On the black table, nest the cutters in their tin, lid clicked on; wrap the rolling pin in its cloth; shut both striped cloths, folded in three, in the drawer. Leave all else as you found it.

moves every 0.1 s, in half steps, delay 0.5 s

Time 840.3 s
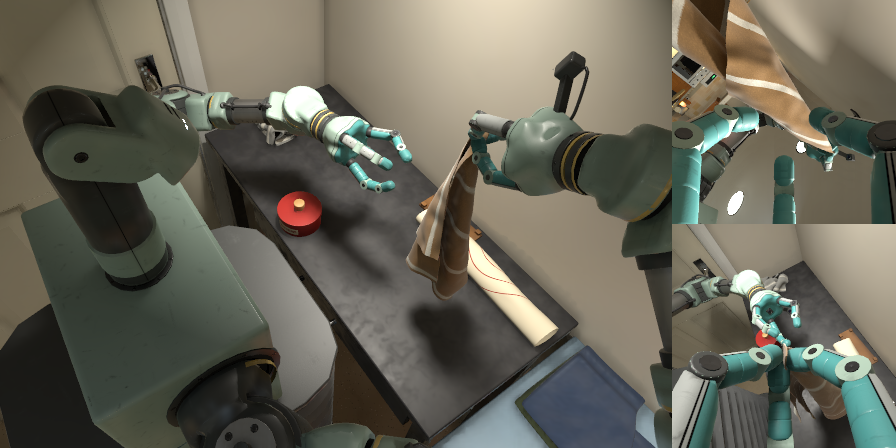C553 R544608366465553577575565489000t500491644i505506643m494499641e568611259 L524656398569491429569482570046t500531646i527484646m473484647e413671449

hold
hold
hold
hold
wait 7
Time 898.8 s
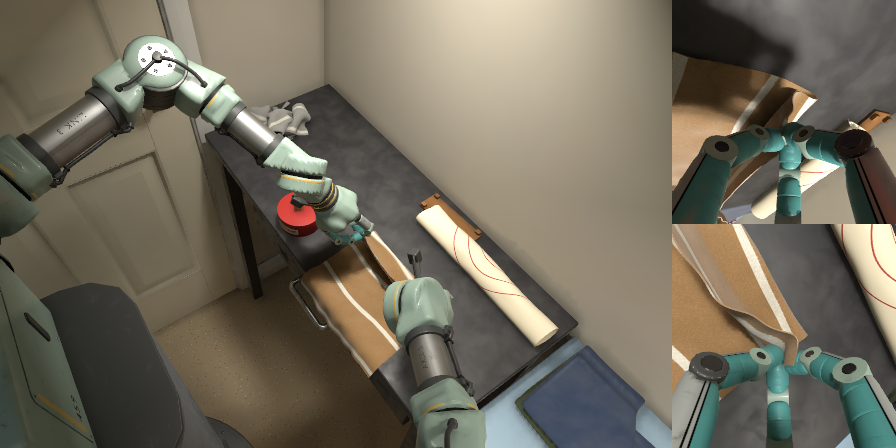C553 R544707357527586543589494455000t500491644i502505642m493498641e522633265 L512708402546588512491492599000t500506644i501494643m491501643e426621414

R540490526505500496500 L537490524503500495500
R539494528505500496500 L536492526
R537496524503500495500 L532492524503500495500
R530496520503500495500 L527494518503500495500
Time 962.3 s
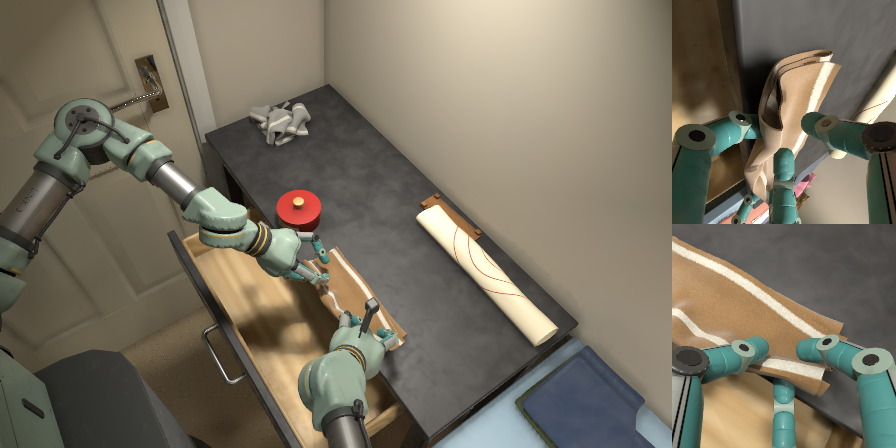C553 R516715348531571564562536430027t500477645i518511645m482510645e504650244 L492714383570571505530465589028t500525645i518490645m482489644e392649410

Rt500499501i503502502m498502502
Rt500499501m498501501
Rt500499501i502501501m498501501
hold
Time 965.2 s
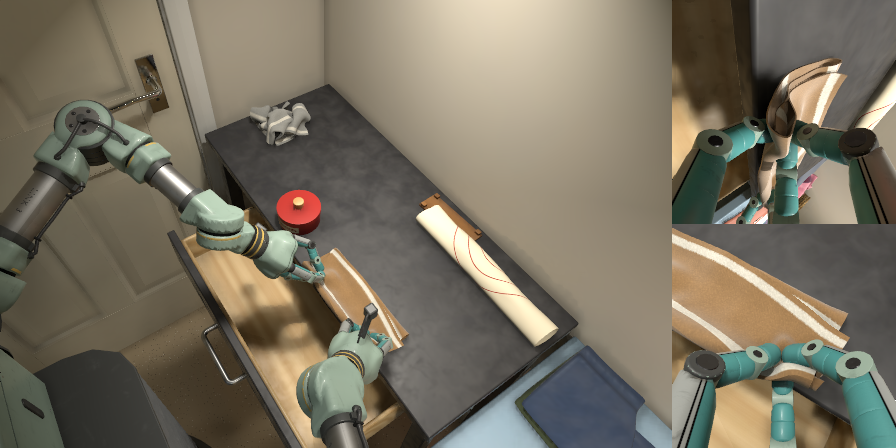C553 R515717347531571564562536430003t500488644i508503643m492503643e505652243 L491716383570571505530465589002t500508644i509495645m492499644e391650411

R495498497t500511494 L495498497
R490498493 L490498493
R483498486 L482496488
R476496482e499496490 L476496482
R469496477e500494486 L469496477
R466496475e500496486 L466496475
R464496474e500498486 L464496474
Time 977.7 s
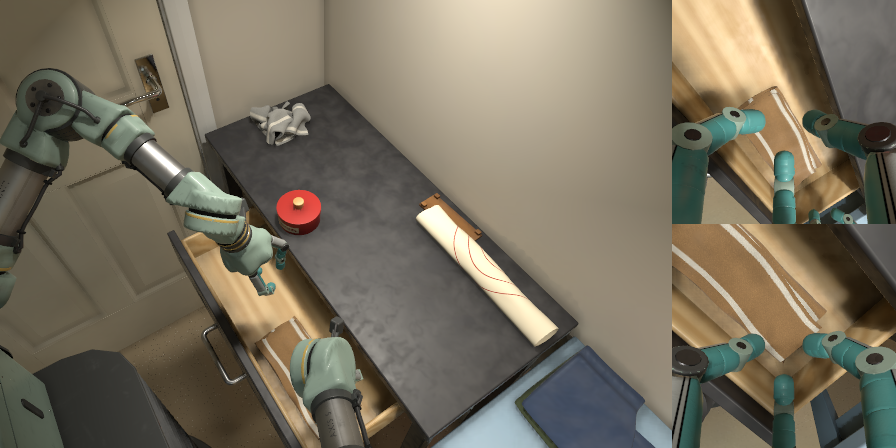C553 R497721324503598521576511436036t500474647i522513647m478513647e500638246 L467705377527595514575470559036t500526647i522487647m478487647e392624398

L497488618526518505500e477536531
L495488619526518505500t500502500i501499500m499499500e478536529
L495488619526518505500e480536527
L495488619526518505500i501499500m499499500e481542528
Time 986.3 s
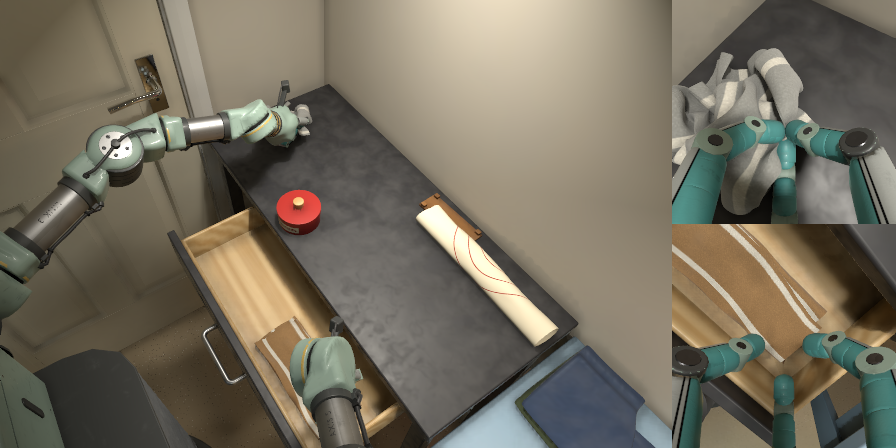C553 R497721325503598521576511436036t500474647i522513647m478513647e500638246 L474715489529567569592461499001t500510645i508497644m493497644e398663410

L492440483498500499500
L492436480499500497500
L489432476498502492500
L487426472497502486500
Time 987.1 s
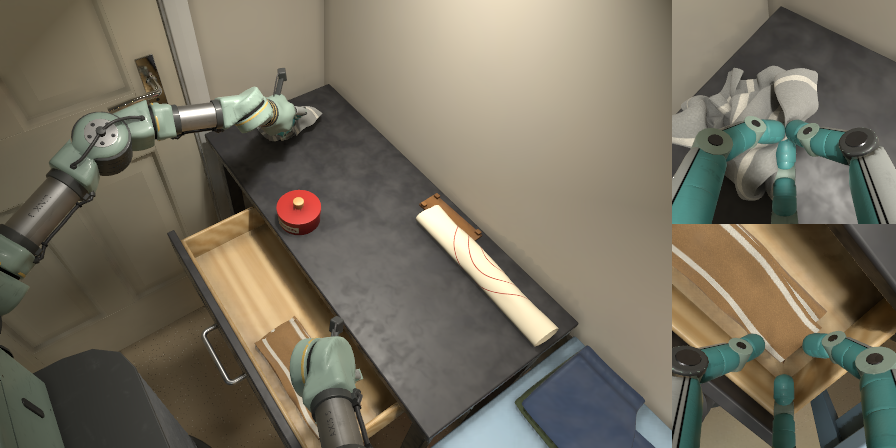C553 R497721325503598521576511436036t500474647i522513647m478513647e500638246 L472705487529567568592461499001t500510645i508497644m493497644e394655411

L482410459495506475500
L482410459495508475500
L483410460493508474500
L483410460494506472500
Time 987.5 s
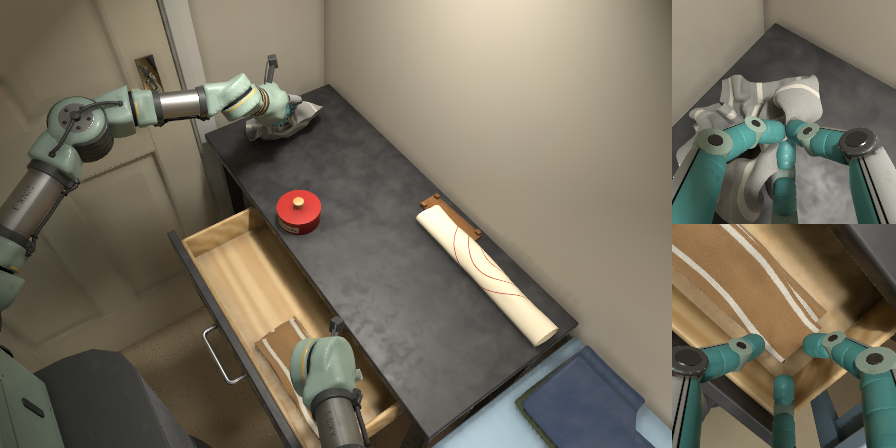C553 R497721325503598521576511436036t500474647i522513647m478513647e500638246 L471693483536565567589454498001t500510645i508497644m493497644e386649412

L483414460495506475500
L484420463497506476500
L487434470496506481500
L491450477497504486500
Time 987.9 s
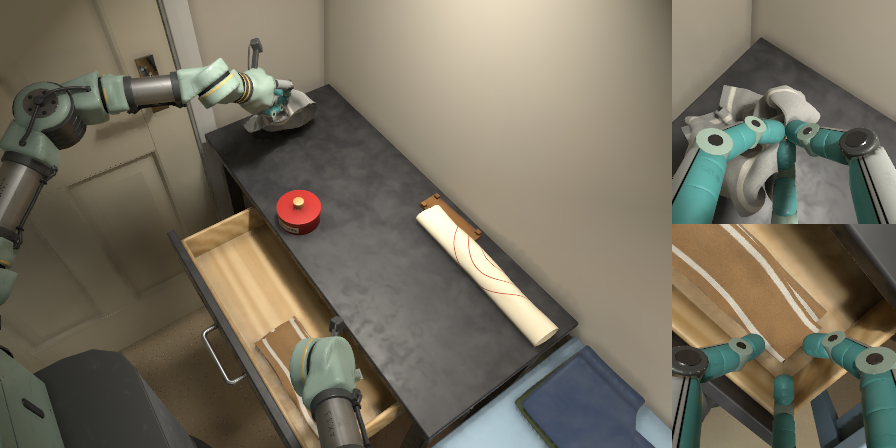C553 R497721325503598521576511436036t500474647i522513647m478513647e500638246 L469681478545562564583444497001t500510645i508497644m493497644e375643414

L496468485498502492500
hold
hold
hold
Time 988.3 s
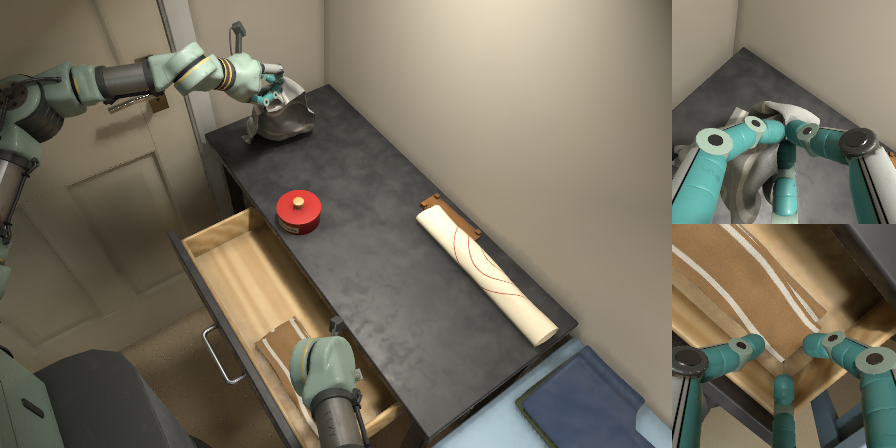C553 R497721325503598521576511436036t500474647i522513647m478513647e500638246 L467667471556556561573432496001t500510645i508496644m493497644e366640414

hold
L498496496
hold
R499494497 L498494496
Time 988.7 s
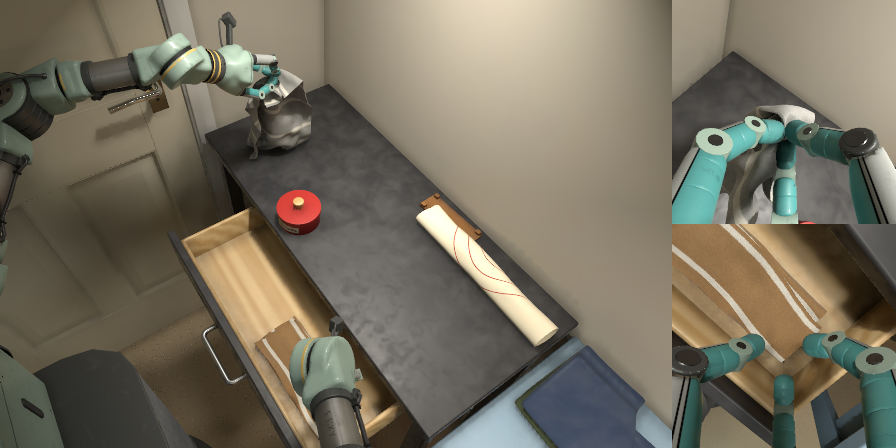C553 R497721325503598521576511436036t500474647i522513647m478513647e500639246 L466661469560554559569427496001t500510645i508496644m493497644e363639414

R499486497e498486506 L498484496e506486499
R499474497e498474506 L498472496e506472499
R499458497e498458506 L501454496e507456500
R498442499e499448504 L501440496e508446498
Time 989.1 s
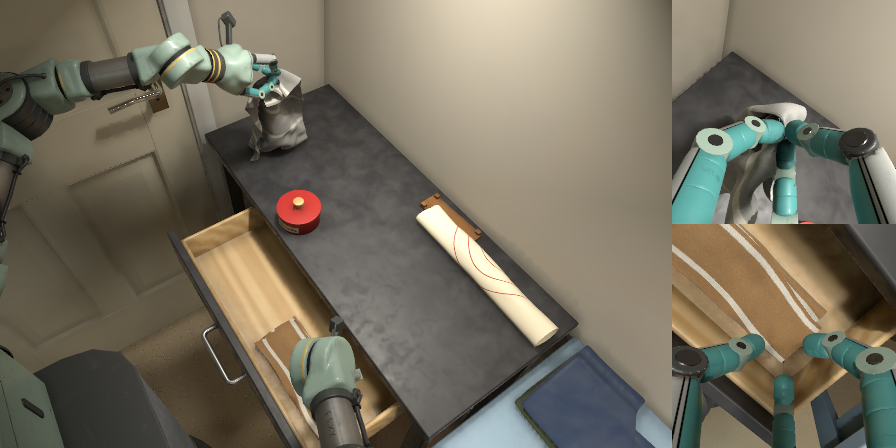C553 R497721325503598521576511436036t500474647i522513647m478513647e500639246 L466661469561554559568427496001t500510645i508496644m493497644e363639414

R497430498e499440502 L501428496e511440498
R499430497e499440502 L499430497e508438498
R499430497e501440503 L498430496e508438498
R499434497e501442503 L498434496e507440500
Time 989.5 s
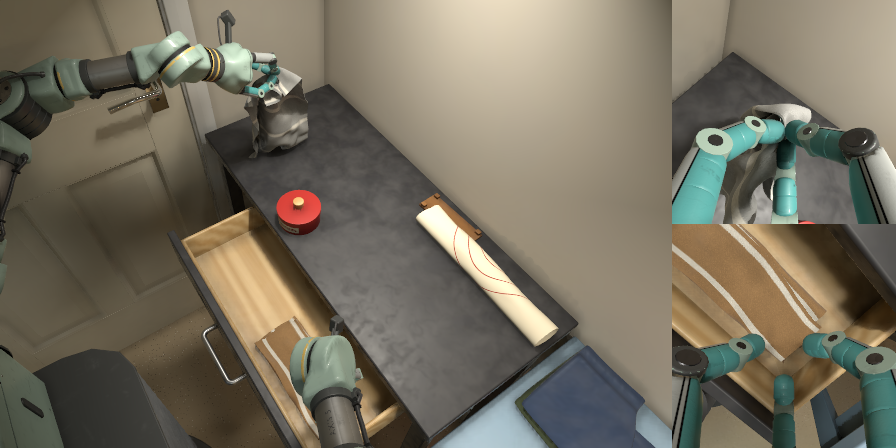C553 R497720325503598521576511436036t500474647i522513647m478513647e500637246 L465660469561554559568427496001t500510645i508496644m493497644e362638414

R499436497e501444503 L498436496e507440500
R499440497e502446504 L499440497e507444500
R499442497e502446504 L499440497e507444500
R499442497e502446504 L499440497e507444500
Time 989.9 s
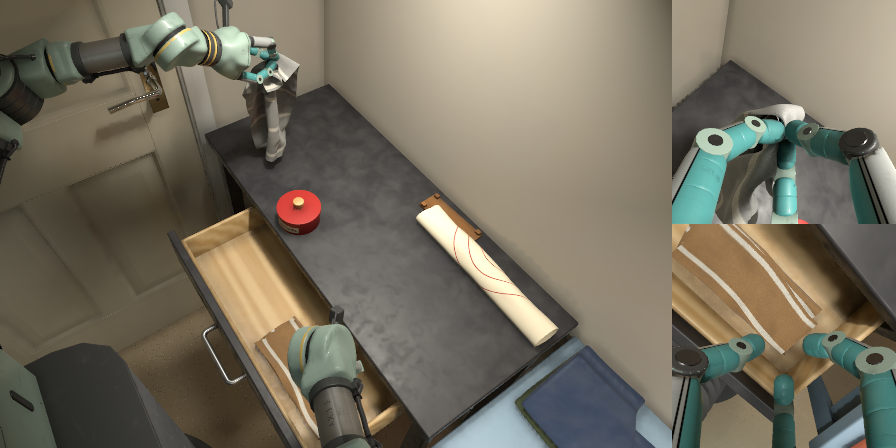C553 R496711325503598521576511436036t500474647i522513647m478513647e500628246 L466650469561553559568427496001t500510645i508496644m493497644e363629414

R499440497e501446506 L498438496e507444500
R498442496e501446506 L498440496e507444500
R498440496e502446504 L498438496e507444500
R498438496e502444504 L498438496e507442500
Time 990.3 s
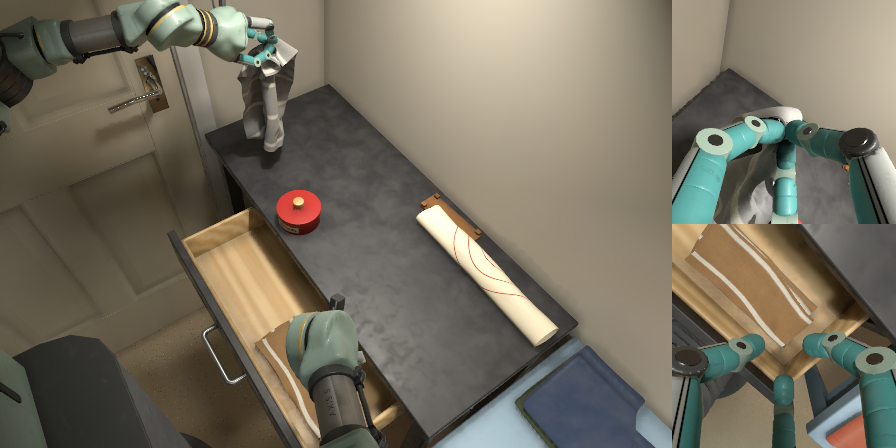C553 R497702325503598521576511436036t500474647i522513647m478513647e500619246 L466642469561554559568427496001t500510645i508496644m493497644e363620414

R499436497e502442504 L499434497e507440500
R499440497e501444506 L501438496e507440500
R499448497e503448507 L501446496e506444502
R499462497e503462507 L499460494e506458502
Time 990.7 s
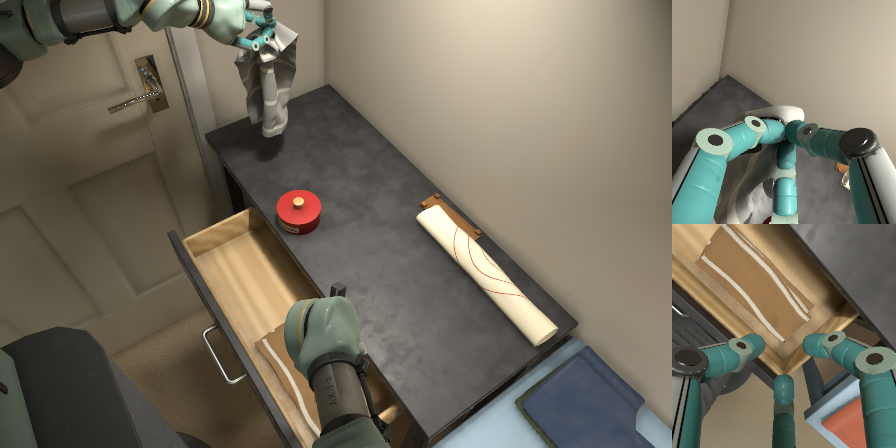C553 R497693325503598521576511436036t500474647i522513647m478513647e500610246 L466632469561554559568427496001t500510645i508496644m493497644e362611414

hold
hold
L499494497
hold
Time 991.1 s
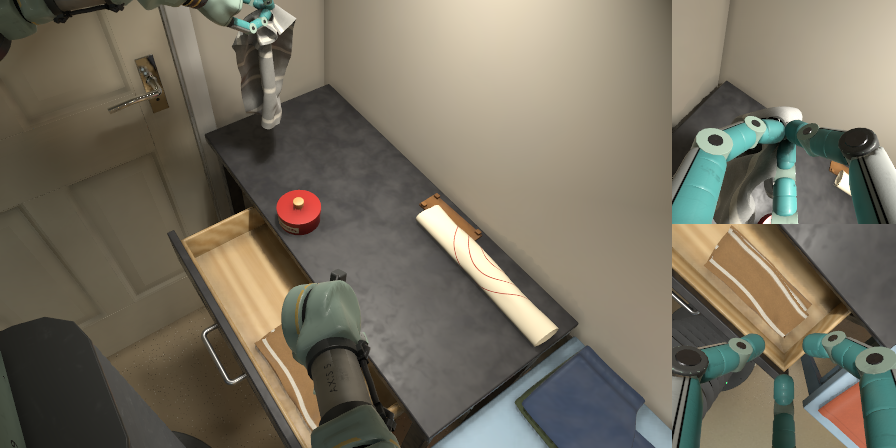C553 R497683325503598521576511436036t500474647i522513647m478513647e500601246 L466623469561553559568427496001t500510645i508496644m493497644e362602414

hold
hold
hold
hold
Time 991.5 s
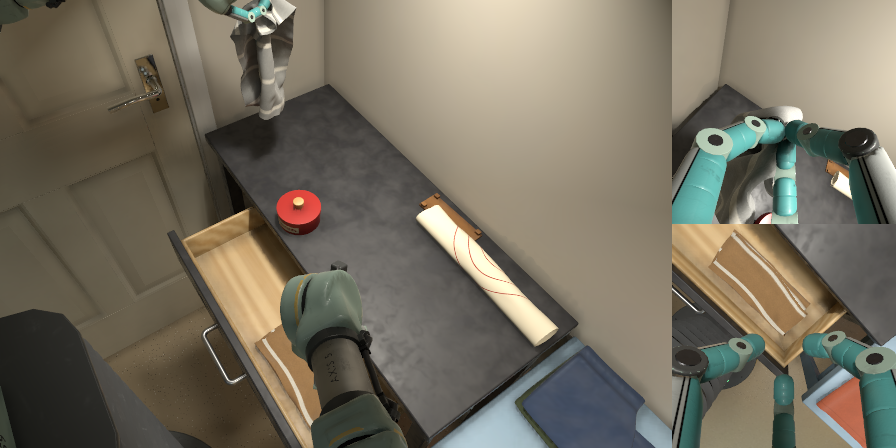C553 R497679325503598521576511436036t500474647i522513647m478513647e500596247 L465619469561554559568427496001t500510645i508496644m493497644e362596414

R498496496501504503500 L499494487498502499500
R499496494503510507500 L499494476495502497500
R500496493504518515500 L498494456493504493500
R501498491506524521500m499501500 L500494438488506490500
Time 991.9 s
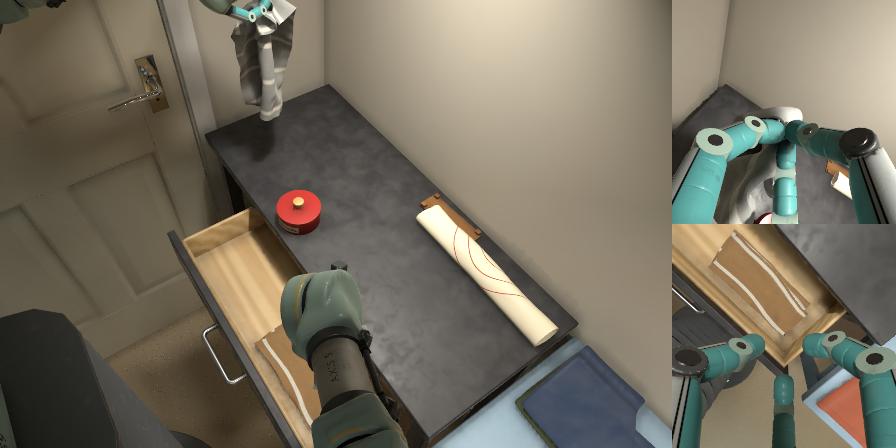C553 R497679325503598521576511436036t500474647i522513647m478513647e500596247 L466619469561554559568427496001t500510645i508496644m493497644e362596414

R502498489508530527500 L500494421484508487500
R503498488509534530500 L502494410482510488500
R503496488511536531500 L501494405480510487500i483509489
R503496488510538533500 L502494403480510487500
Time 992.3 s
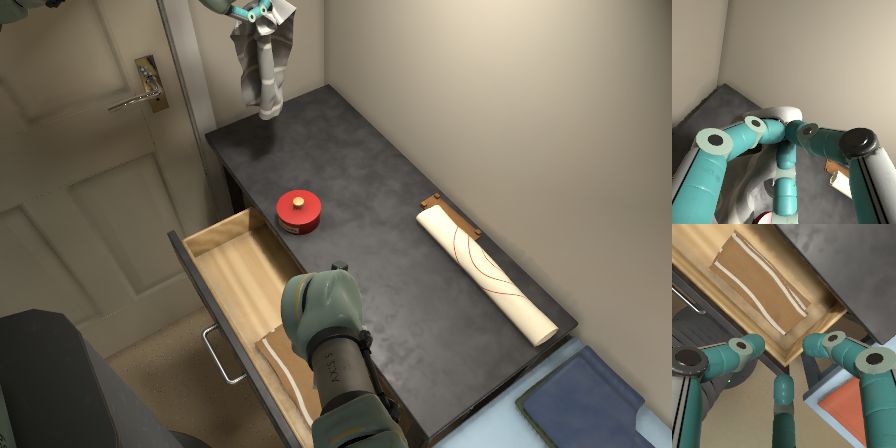C553 R497679325502598521575512435036t500474647i522513647m478513647e500596246 L466618468561554558568427496001t500510645i508496644m493497644e362596414

R503496488511538534500 L501492405479510484500
R503498488511538534500t500499500i501501500 L501494405479510484500
R503498488511538534500 L502494403479510484500e487504501
R502498487510538533500 L502496403478510486500
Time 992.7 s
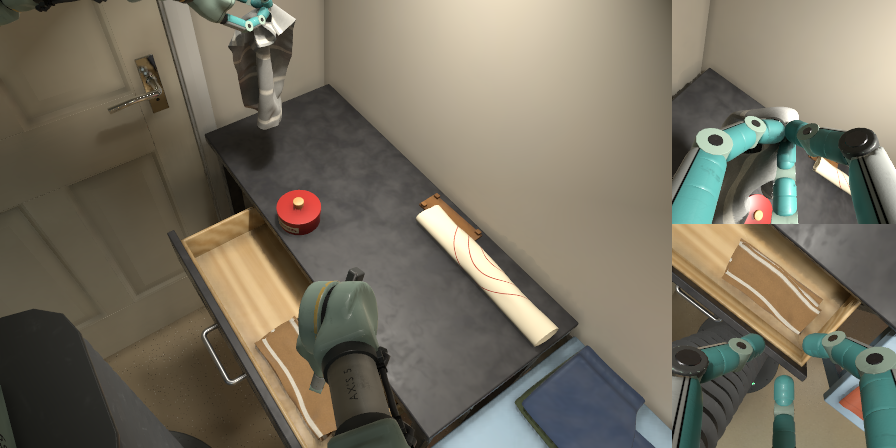C553 R497679324494597525563523426036t500474647i522513647m477513647e502600242 L466618458566554552564423499001t500510645i508496644m493497644e358597415

R502498487510538533500 L502494403480510487500
R502498487510538533500 L501494405480510487500
R502498487511538534500 L501494405480510487500
R502498487511538534500 L501496405478510486500
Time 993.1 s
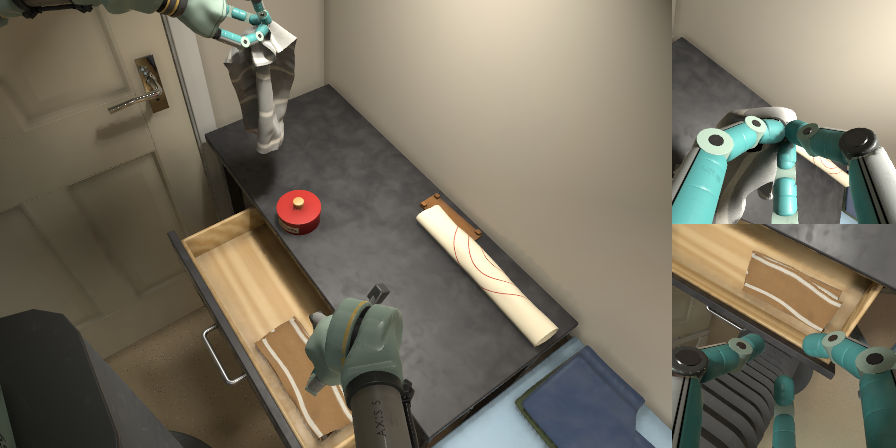C553 R497679323484594531545535418037t500474647i522513647m477514647e504605235 L467618446572554544558419503001t500510645i508497644m493497644e354598415

R501498488511538534500 L501496405478510486500
R501498488510538533500t500499500m499500500 L502496406479510488500
R501498488510538533500 L500496409478510490500e504500501
R501498488510538533500 L501496415478510493500
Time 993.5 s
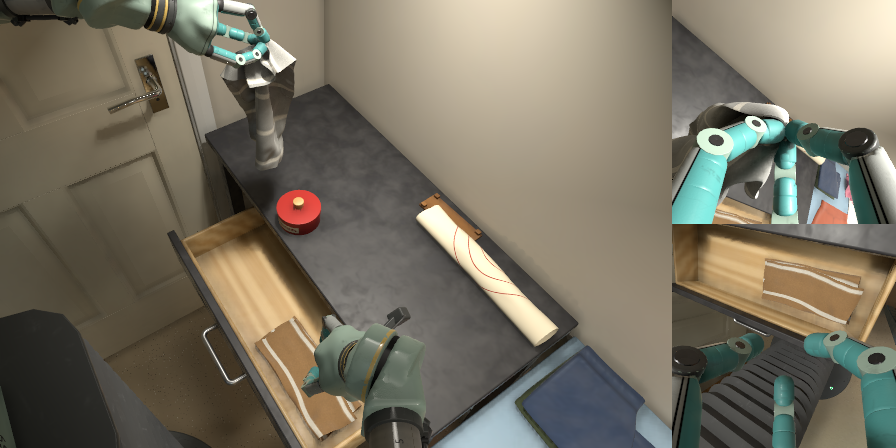C553 R497679321474588541518546413038t500473647i523514647m477514647e505611228 L467617429578552534552415510001t500510645i508497644m493497644e352599415

R499498487511538534500 L500496416477512495500
R499498487511538534500 L501496419476512496500
R501498488510538535500 L501498419475512498500
R499498490507534536500 L502498420476510501500
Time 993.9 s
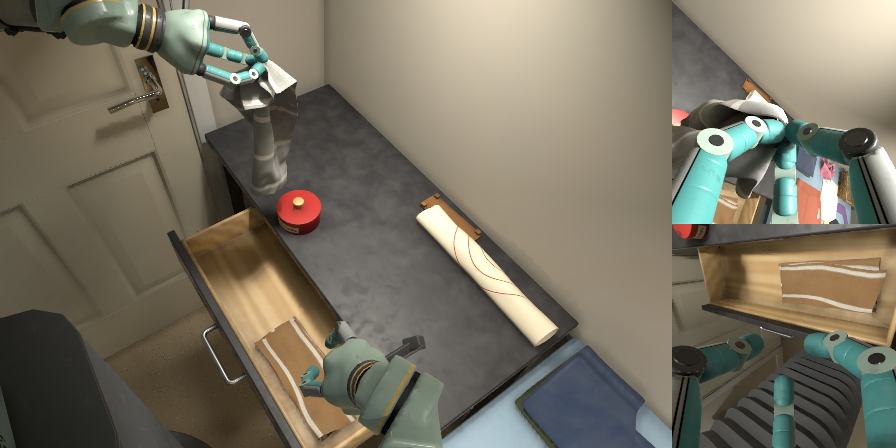C553 R497679320469581550495551414038t500473647i523514647m477514647e505617221 L468617417583549526547413517001t500510645i508497644m493497644e351601416

R499498490502530540500 L502498420477510499500
R500498493501524542500 L501498422477510499500
R499498494496520546500 L501498422475512498500
R498500496495516547500e502524504 L501498422475512498500e522498500
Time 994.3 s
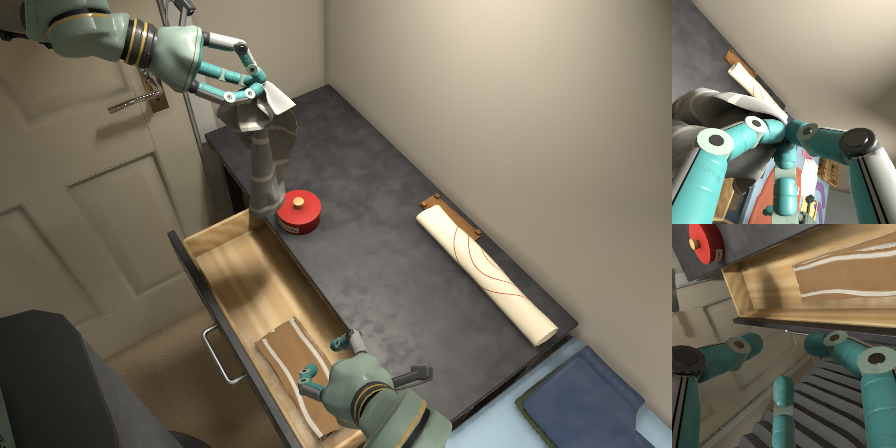C553 R498678319467571562466552422039t500472647i523514647m476514647e503622214 L468617402586548514544414525001t500510645i508497644m493497644e351600416

R498498496494516549500 L501498422475512498500
R498500496494514549500 L501498422477510499500
R499498494496514550500 L500498421477510499500
R498500496496514550500 L500498421477510499500
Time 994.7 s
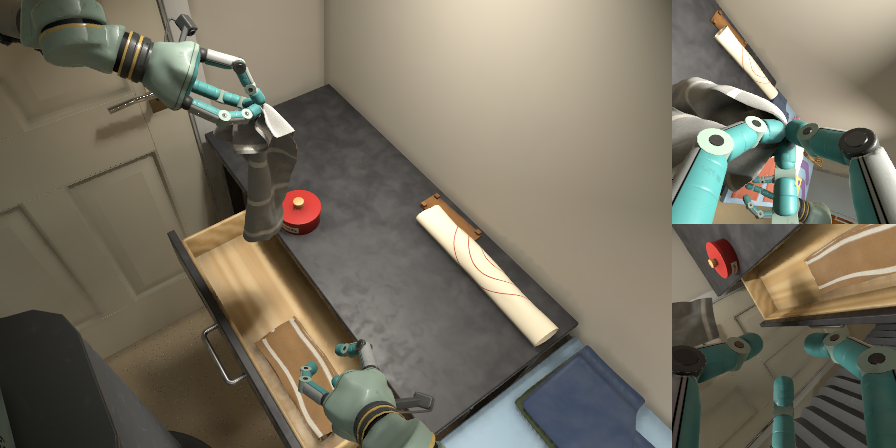C553 R498678318465563569444545430039t500472647i523514647m476514647e502626210 L469617390587549503545417534001t500510645i508497644m493497644e354600416

R498498496496514550500 L500498421477512499500
R498500496494514549500 L501498422477512499500
R498500496494514549500 L501498426477512499500
R496500495494514549500 L500498431477510499500
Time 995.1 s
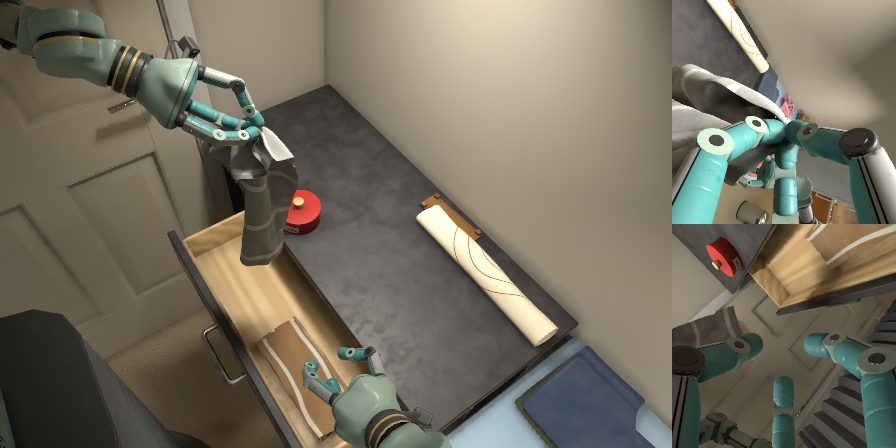C553 R498678317457556571431530434039t500472647i523514647m476514647e502630210 L470617380587548493547421540001t500510645i508497644m493497644e357600416

R496500495494514549500 L500498442481508500500e527504499
R496500495494514549500 L500498457487506498500
R496498495494514549500 L499498473
R496500495494514549500 L497498486496502499500
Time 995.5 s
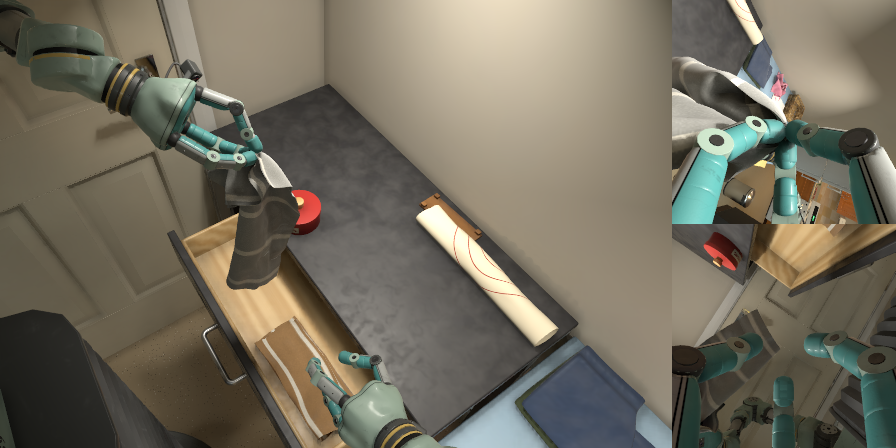C553 R497678317448544573420505440039t500472647i523514647m476514647e502634210 L470617366587546482549427548001t500510645i508497644m493497644e361601416

R496500495494514549500
R497500498496514550500
R495500497496514550500e498524503
R495500497496514550500
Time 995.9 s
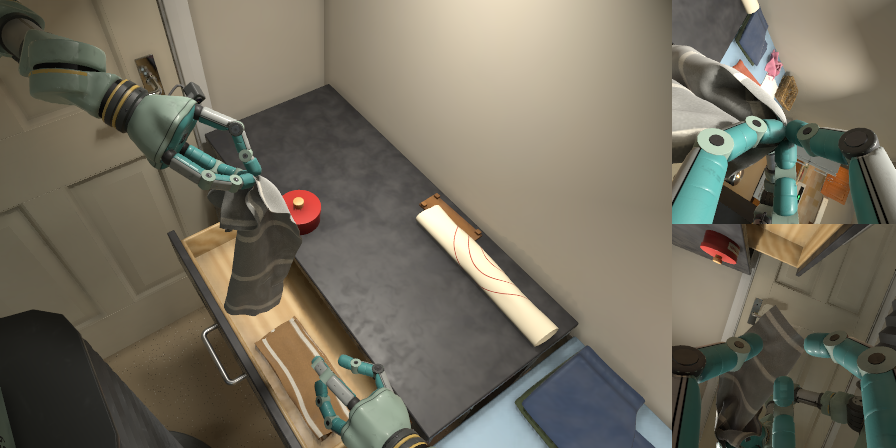C553 R497678316444533576417482446039t500472647i523514647m476514647e502639210 L471617357586544473551432553001t500510645i508497644m493497644e365601416

R496500495495512547500
R496500495495512544500
R496500495496510536500
R497498498497508527500
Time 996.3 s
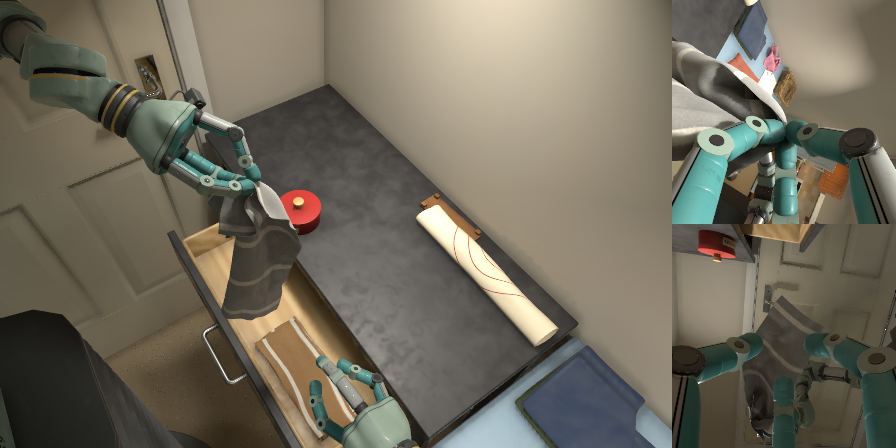C553 R497678316443522579420463452039t500472647i523514647m476514647e501643209 L471617355586543471551433554001t500510645i508497644m493497644e366601416

hold
hold
hold
hold
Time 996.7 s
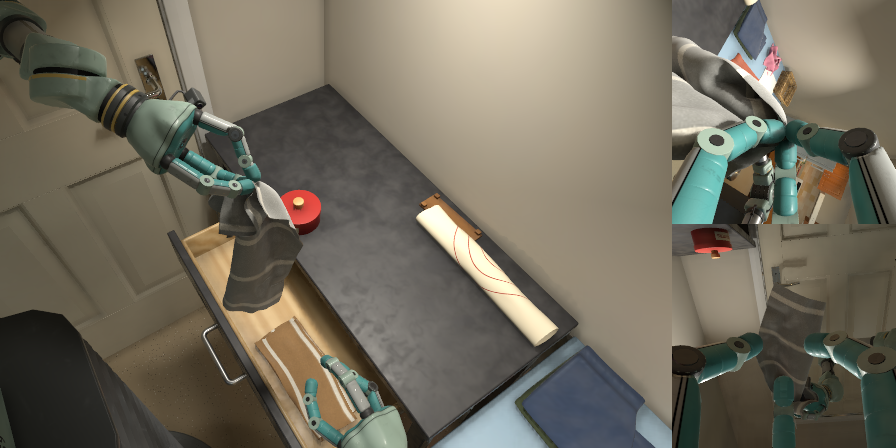C553 R497678315444509582430442459039t500472647i523514647m476514647e500646208 L471617355586543471551433554001t500510645i508497644m493497644e366601416

hold
hold
L497498501
hold
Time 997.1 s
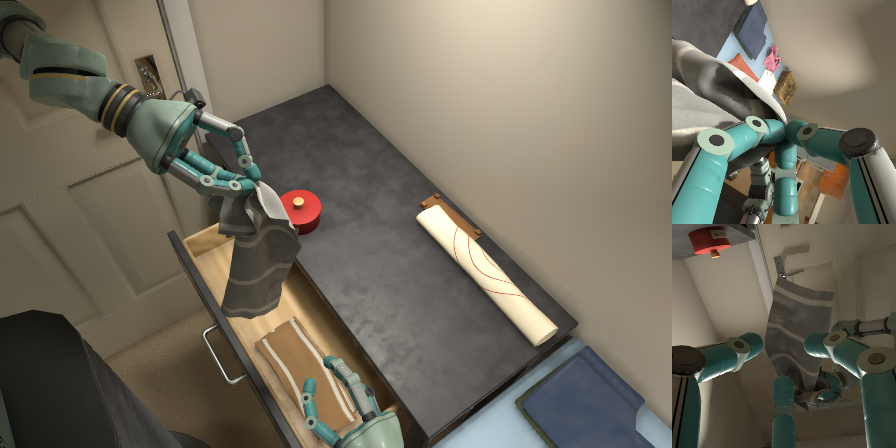C553 R497678315447503585437432463039t500472647i523514647m476514647e500648207 L471617355586543471551433554001t500510645i508497644m493497644e366601416

hold
L497498501
L497498501
hold
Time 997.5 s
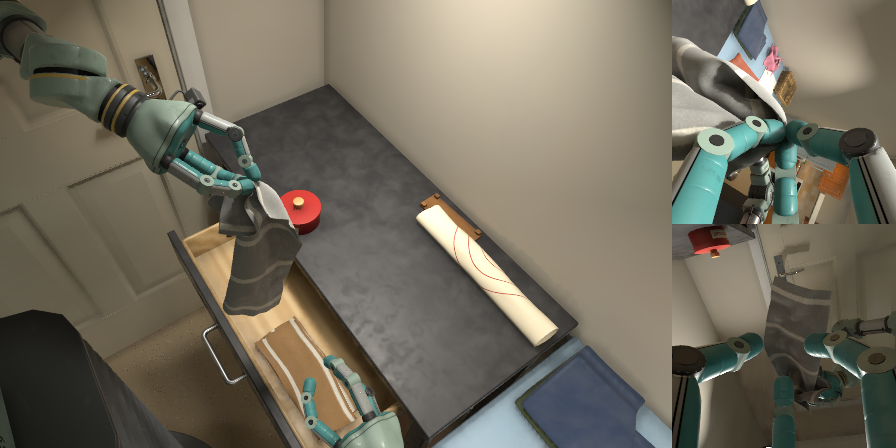C553 R497678315447503585437432463039t500472647i523514647m476514647e500648207 L471617355586543471551433554001t500510645i508497644m493497644e366601416

hold
hold
hold
hold
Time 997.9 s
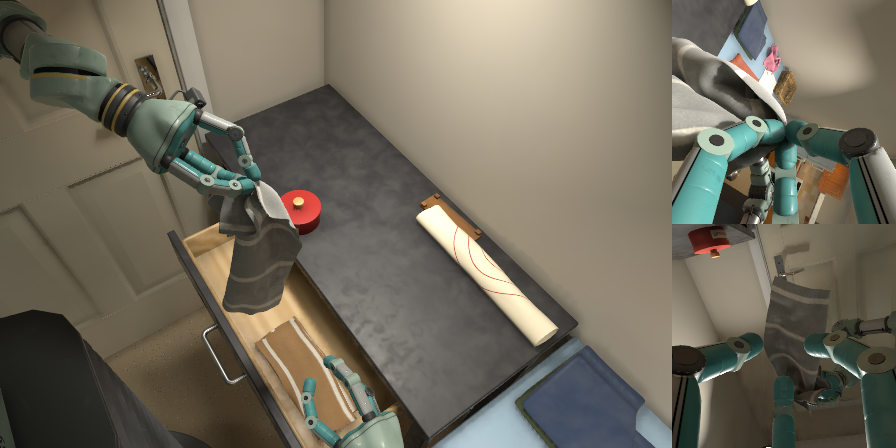C553 R497678315447503585437432463039t500472647i523514647m476514647e500648207 L471617355586543471551433554001t500510645i508497644m493497644e366602416

hold
hold
hold
hold
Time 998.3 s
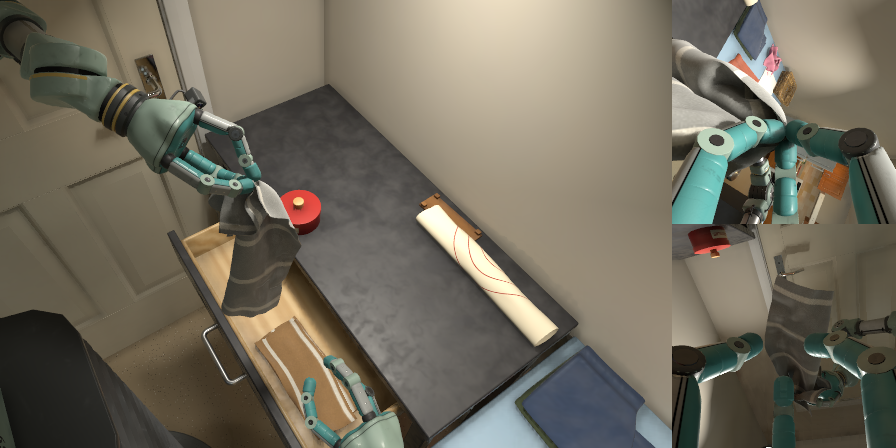C553 R497678315447503585437432463039t500472647i523514647m476514647e500648207 L471617355586543471551433554001t500510645i508497644m493497644e366602416

R497492498501500496500
R496484499504500491500
R496472499506498480500
R494460498510498471500
